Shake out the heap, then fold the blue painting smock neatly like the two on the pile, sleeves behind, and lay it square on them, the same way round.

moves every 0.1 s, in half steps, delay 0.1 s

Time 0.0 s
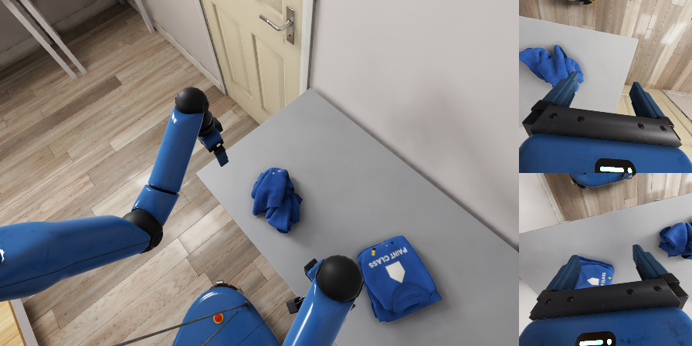C563 R522688264500600500438500579094e484654198 L448688364500600500438500579094e418651293

hold
B500503500
B500511500
B500521500
B500530500
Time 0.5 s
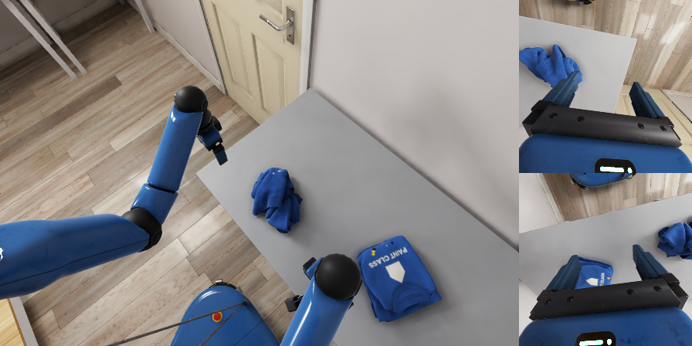C563 R521688266500600500438499579094e483654200 L447688366500600500438499579094e417651295

B500539500
B500545500
B500549500
B500550500
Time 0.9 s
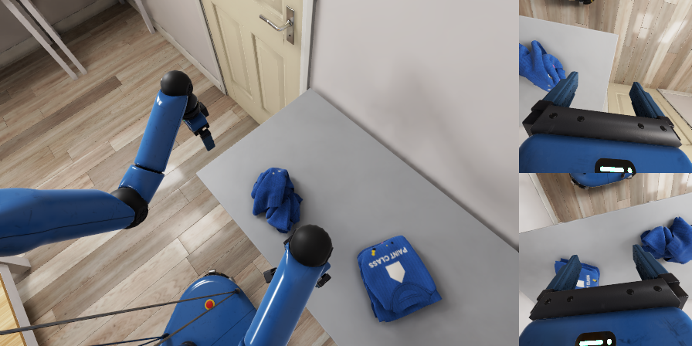C563 R509688281500600500438500579094e473654213 L435688381500600500438500579094e407651307

L502498498 B500549500
B500546500
B500541500
B500534500
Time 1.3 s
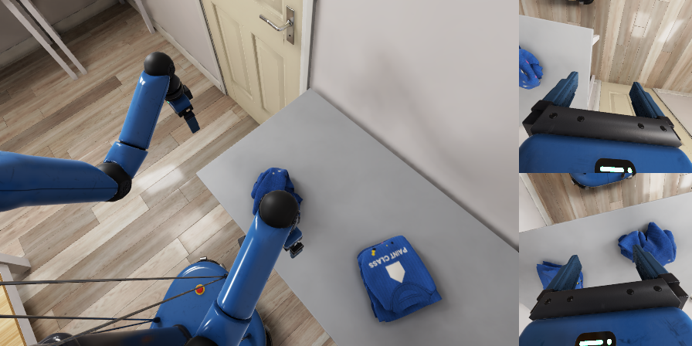C563 R496688298500600500438500579094e459654230 L422689398500600500438500579094e394651325

B500525500
B500515500
hold
hold
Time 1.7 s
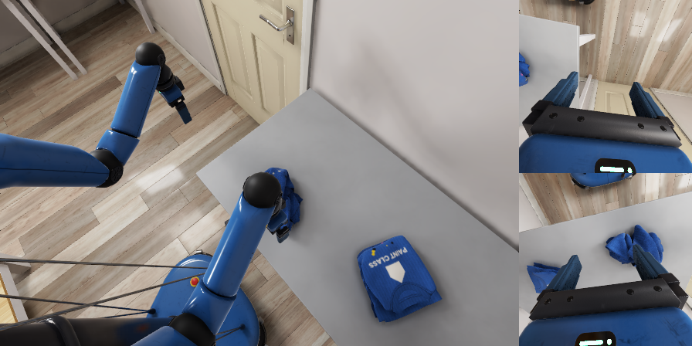C563 R490688306500600500438501579094e452654239 L415689406500600500438501579094e386651334

hold
hold
hold
hold
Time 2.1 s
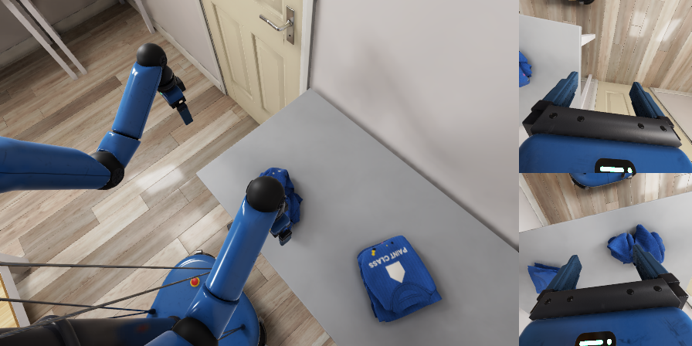C563 R491688304500600500438500579094e452654239 L417688404500600500438500579094e387651334

hold
hold
hold
R502516512500488500495
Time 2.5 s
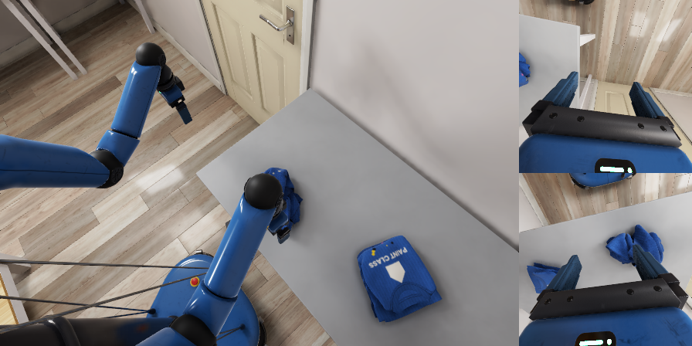C563 R490688305500600500438500579094e452654239 L416689405500600500438500579094e386651334

R503530526500476500490
R502536534500474500500
R501536536500474500492
R500534535502472500500
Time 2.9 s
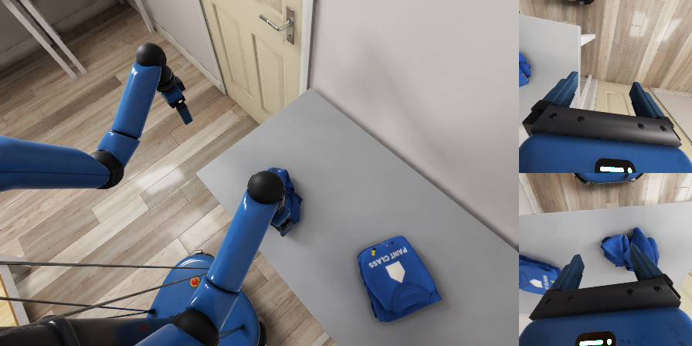C563 R491694309500600500428500569084e453653242 L416688404500600500438500579094e386651334

R501534530502472500495
R503534530500474500500
R502534532500474500496
R502534532502472500500
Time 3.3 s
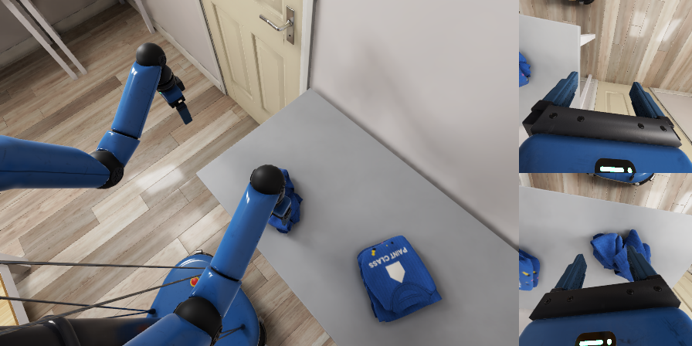C563 R491702317500600499415500553074e455651246 L416688405500600500438500579094e386651334

R502534532502472500495
R502534534502474500500
R502534532500474500495
R502534532500474500500
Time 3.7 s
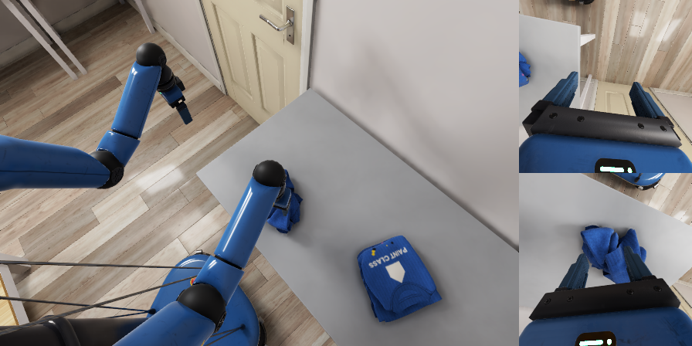C563 R492711325500600500405500532060e457649252 L416688405500600500438500579094e386651334

R501532530502474500500
R501520516502484500500
hold
R500498500
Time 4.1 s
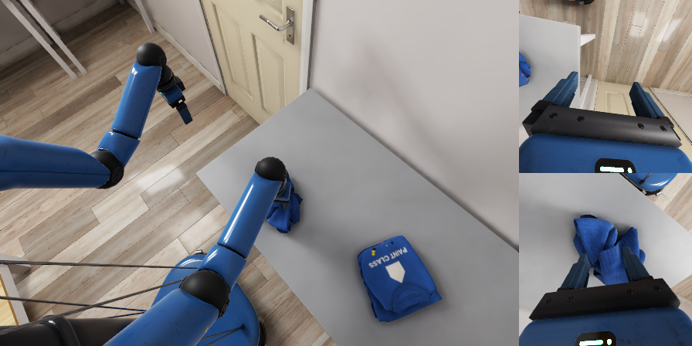C563 R492716330500600500401500517060e459645258 L416688405500600500438500579094e386651334

hold
hold
hold
R502514520500500500497
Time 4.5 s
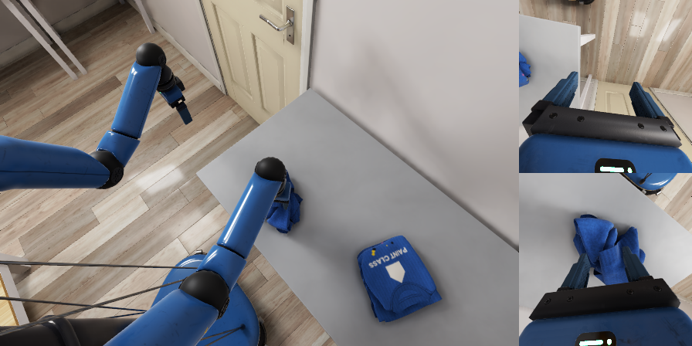C563 R492716330500600500401500517060e459645258 L416688405500600500438500579094e386651334

R503530540500500500496
R503534540
R501532528
R501530514500500500500
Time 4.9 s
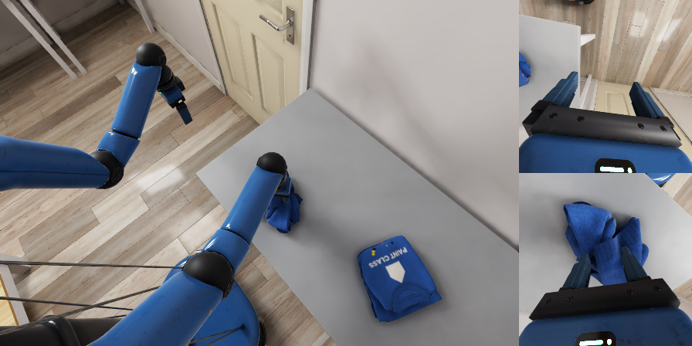C563 R493722337500600500401500517056e462640266 L416688405500600500438500579094e386651334

R501530504
R500528500
R500526500
R500516500
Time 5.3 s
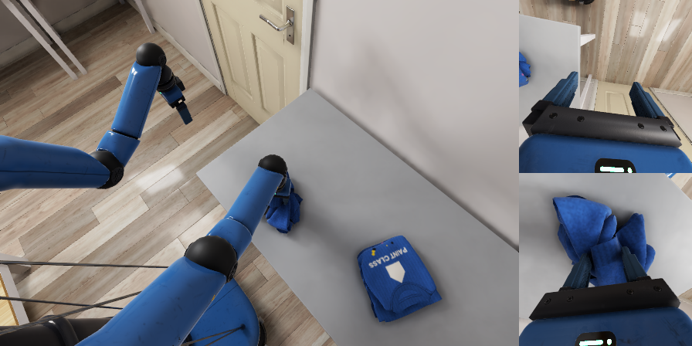C563 R493729338500600500401500517056e464634273 L416688405500600500438500579094e386651334

hold
hold
hold
hold
R500500500500500500490
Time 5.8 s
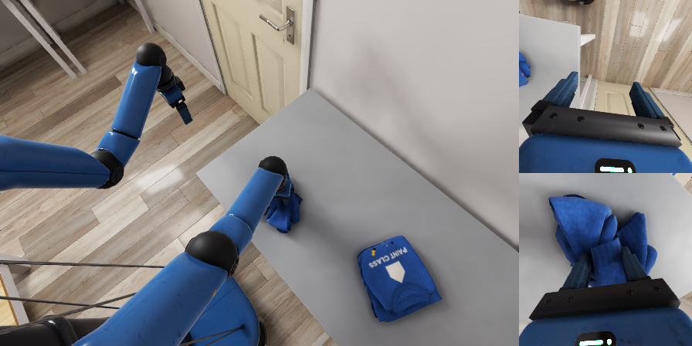C563 R493730338500600500401500517056e465632275 L416688405500600500438500579094e386651334

hold
R500500500
hold
hold
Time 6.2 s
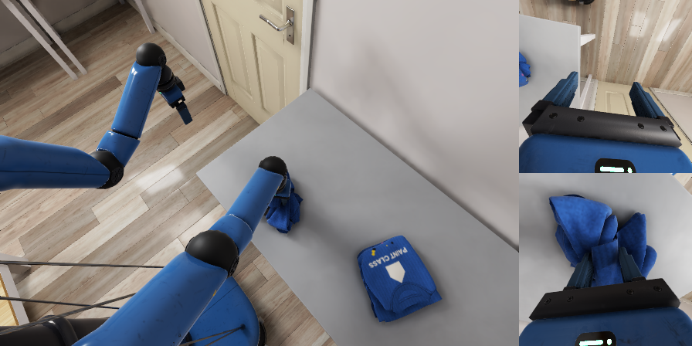C563 R493731338500600500401500517046e465632275 L416688405500600500438500579094e386651334

hold
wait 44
R500500500500500498490
hold
R500500500500500500500
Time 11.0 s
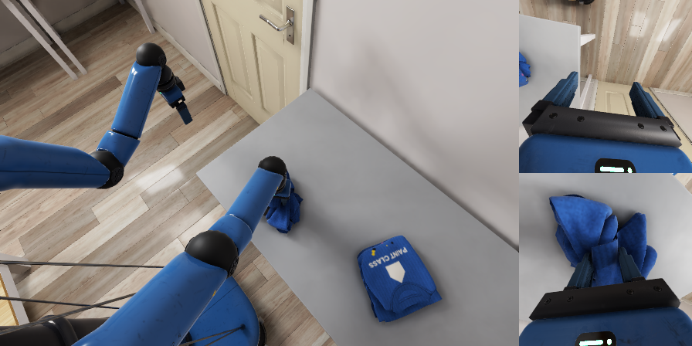C563 R493731338500600500401500517046e465632275 L416688405500600500438500579094e386651334

hold
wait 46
R500498500500500500490
hold
R500500498
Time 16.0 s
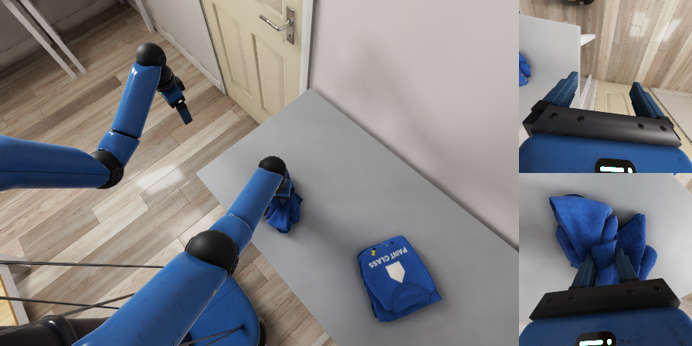C563 R493730339500600500401500517036e465632275 L416688405500600500438500579094e386651334

hold
hold
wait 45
R500500500500500500490
hold
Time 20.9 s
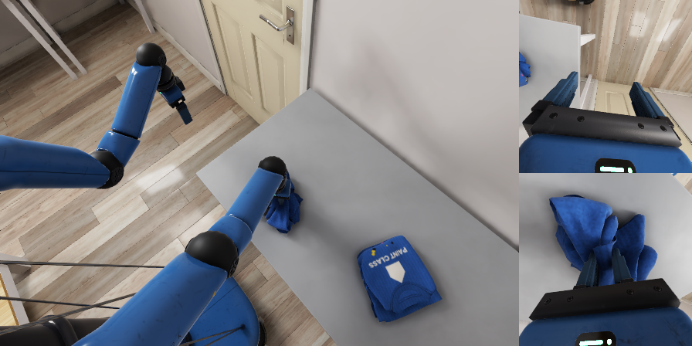C563 R493731338500600500401500517026e465632275 L416688405500600500438500579094e386651334

hold
hold
R500500500500500500497
hold
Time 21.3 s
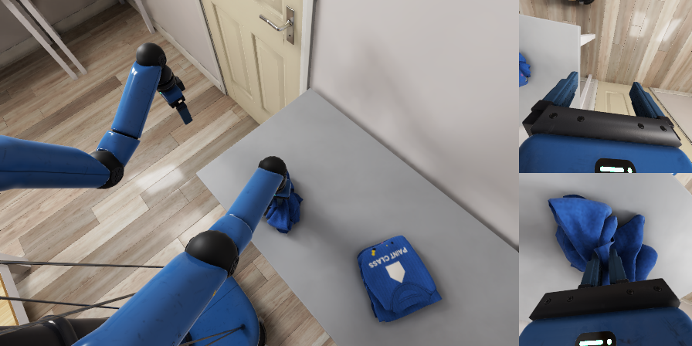C563 R493731338500600500401500517017e465632275 L416688405500600500438500579094e386651334

hold
R498498500500500500492
R500498500500500500492
R500500498500500500495
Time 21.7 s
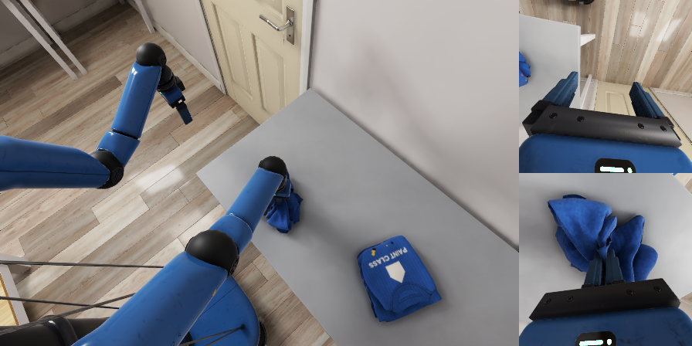C563 R493731339500600500401500517009e465632275 L416688405500600500438500579094e386651334

R500500500500500500495
R500500500500500500495
hold
hold
hold
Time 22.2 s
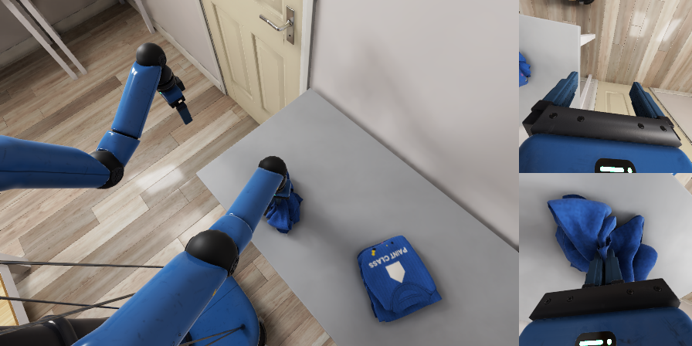C563 R493731338500600500401500517009e465632275 L416688405500600500438500579094e386651334

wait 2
R499476496
R501452494
R502444489
R502444491
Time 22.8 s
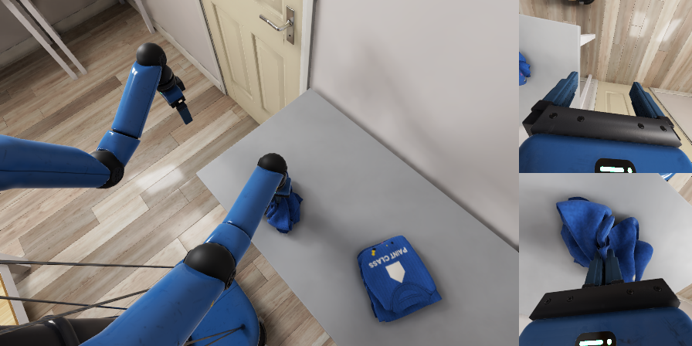C563 R493724338500600500401500517009e463637270 L416689405500600500438500579094e386651334

R501444492
R501444492
R502444491500500500500
R502444491
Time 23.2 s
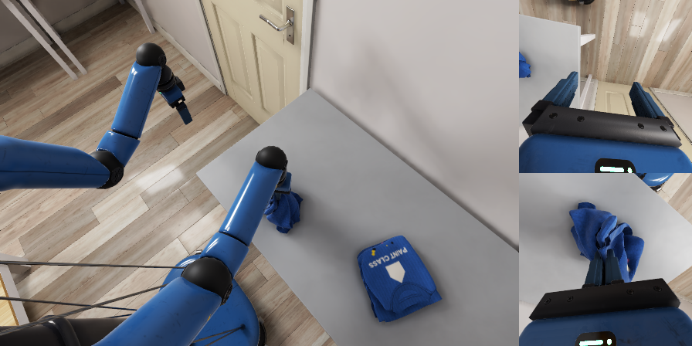C563 R493712336500600500401500517009e461642264 L416688405500600500438500579094e386651334

R501444492
R501450494
R501470496
R500490498
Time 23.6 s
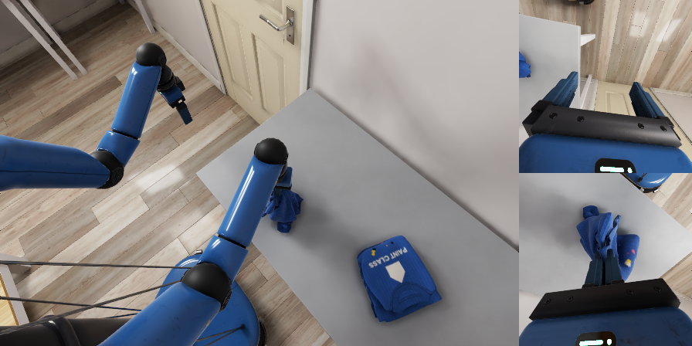C563 R494700334500600500401500517009e460643261 L416688405500600500438500579094e386651334

R500498500
hold
hold
hold
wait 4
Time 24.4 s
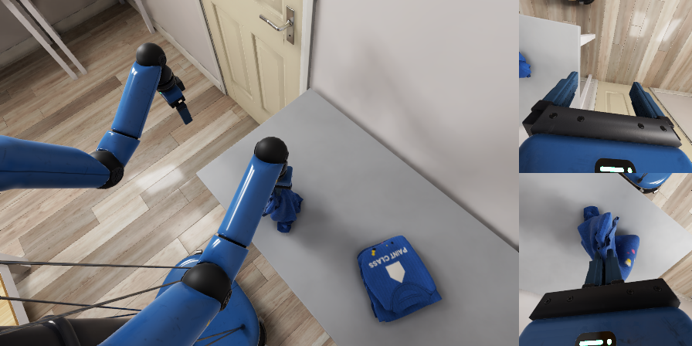C563 R494700334500600500401500517009e460643262 L416688405500600500438500579094e386651334

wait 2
R502482502504500497500 L513494492501510494500
R507464505508500497500 L523490484501522486500
R509458504508500497500 L527488481501526484500
R509460504508500497500 L527488481501526484500
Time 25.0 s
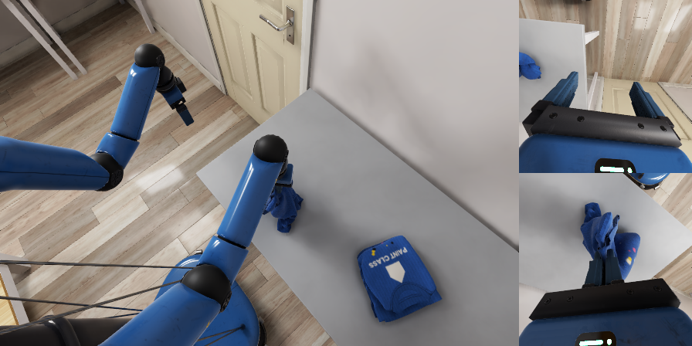C563 R495696335501600503402501517009e460644261 L419688403505600500445503583094e386652332

R509460504508500497500 L529490480501526484500
R511460504508500497500 L529490480501524484500
R511460504508500497500 L529488480501524484500
R509460504507500495500 L527488481501526484500
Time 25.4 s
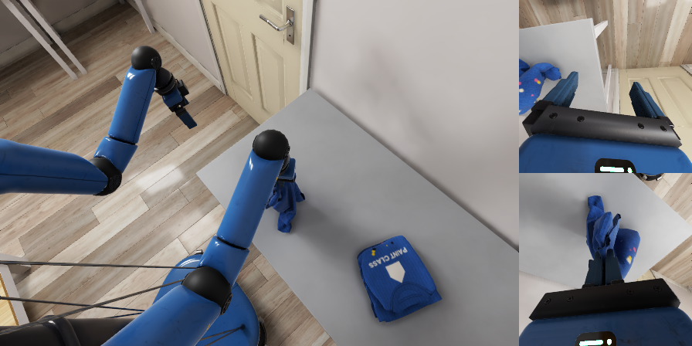C563 R497686336504599509402503517009e460644260 L426685398519598499465508593094e385652330

R509458506507500495500 L527488479499526484500
R509458504508500497500 L527488479499524484500
R509460504508500497500 L527488479501524484500
R509460504508500497500 L529488479501526484500
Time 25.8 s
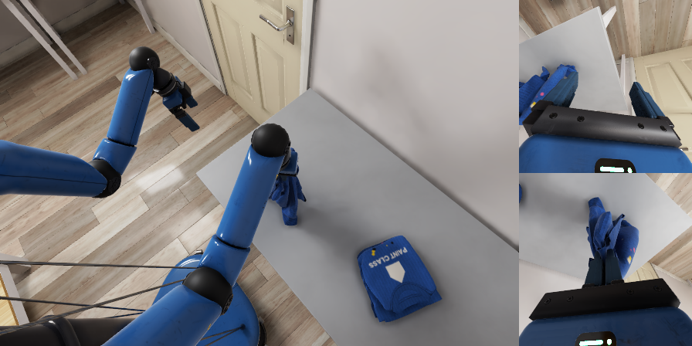C563 R499677337507599515402505518009e461644260 L432682394530595494485511598094e385653328

R509460504508500497500 L529488480501526484500
R509460504508500497500 L527488481501524484500
R509460506507500495500 L527488479501524484500
R509458506507500495500 L526488477501526484500
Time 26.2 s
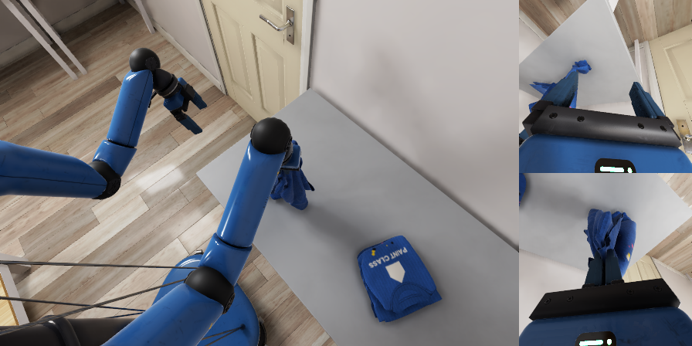C563 R501669338510597520402506518009e462644260 L438680389540591488506511599094e384653327

R509458504508500497500 L527488479501526484500
R509460502508500497500 L527488479499524484500
R509460504508500497500 L527486479501524484500
R509460504508500497500 L526486477501526484500
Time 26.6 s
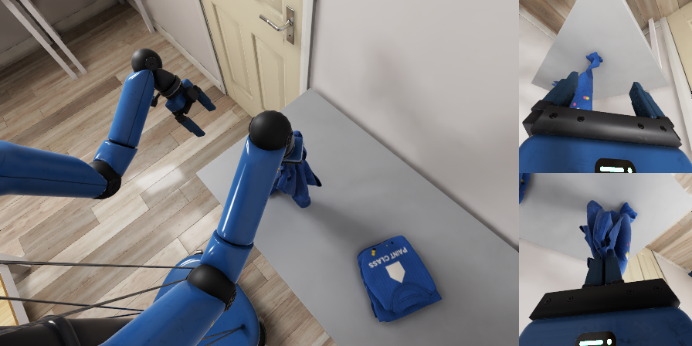C563 R503660339513596526402508518009e463643262 L444677384548586480526508596094e385653328

R509458504507500495500 L526488477501526484500
R509458504507500495500 L525488479501524484500
R509458504508500497500 L525486479501524484500
R509462504508500497500 L523488480499524486500
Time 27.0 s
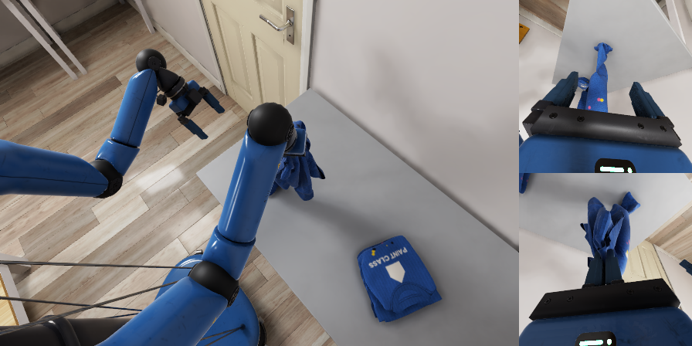C563 R505651340516594531402510519009e464641263 L450674380553580471545503589094e386653328

R505476503 L514492487501514492500
L505496495
hold
hold
